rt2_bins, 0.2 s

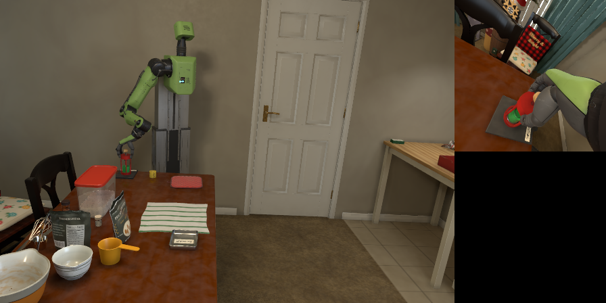R 265 -419 127, 0 -2 -100, -56 -83 2, 51, tips 14 14 124, 21 80 125, 4 82 125, -13 74 122. Base. Camera 2306 -872 773, -84 47 -28, 47 88 6

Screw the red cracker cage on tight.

0 129 128 128 129 128 132 155 126 115 130 129 137 129 127 134 129 128 131 128 128 128 128
